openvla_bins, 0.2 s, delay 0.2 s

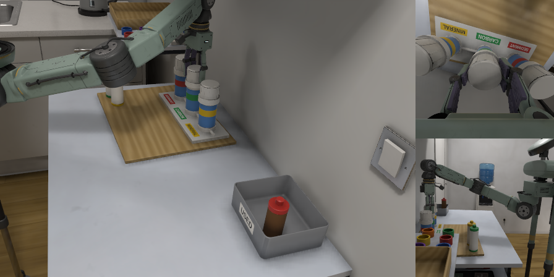R -39 -215 1243, -8 84 53, -61 -46 64, 56. Base. Camera 652, 8 -84 -53

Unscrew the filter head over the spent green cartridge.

128 128 128 128 128 128 145 128 128 128
